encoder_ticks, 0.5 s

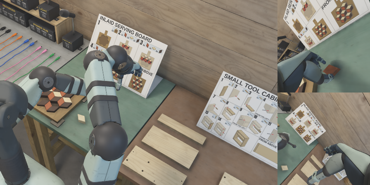R joints 161 4 52 74 66 -42 -23, 504 -63 415, 0 0 -100, 100 0 0, 81, tips 13 -10 103, 18 89 104, 3 90 105, -11 90 102. L joints 118 -3 26 74 47 -8 23, 636 160 37, 1 0 -100, -82 -58 0, 23, tips 12 -15 104, 13 -64 105, 5 -37 62, -9 -34 55. Torso joints 687. Base. Camera -133 -423 1145, 61 29 -73, 53 -84 10
3880,2094,2642,2885,2801,1570,1785,81,13,-10,103,18,89,104,3,90,105,-11,90,102,3386,2010,2342,2895,2579,1962,2309,23,12,-15,104,13,-64,105,5,-37,62,-9,-34,55,687,0,0,2048

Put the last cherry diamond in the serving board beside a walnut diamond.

3881,2094,2642,2885,2801,1570,1785,81,13,-10,103,18,89,104,3,90,105,-11,90,102,3362,2007,2337,2886,2573,1976,2315,24,12,-15,104,13,-64,105,5,-36,62,-9,-34,55,687,0,0,2048
